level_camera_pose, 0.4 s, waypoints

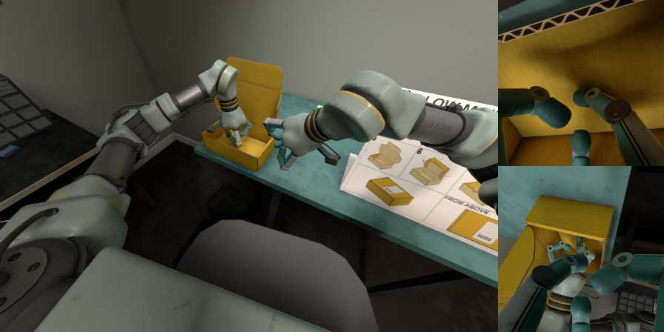R 79 304 343, -33 77 55, -87 -2 -49, 9, tips 0 0 147, 16 10 109, -16 10 108. L -42 428 491, 14 99 -4, -95 14 29, 10, tips 0 -1 146, 16 -10 108, -16 -10 108. Base. Head 17 49. Camera 444, 0 75 66, 100 0 0
R520576336467577555413498451009t500500500i500500500m500500500 L490607373514599496405514529010t500500500i500500500m500500500 B500500500 E500500

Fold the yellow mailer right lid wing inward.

R510586331476581554403482483010t500499500i499500501m501500500 L487602370512599492410515542023t500522510m499499500
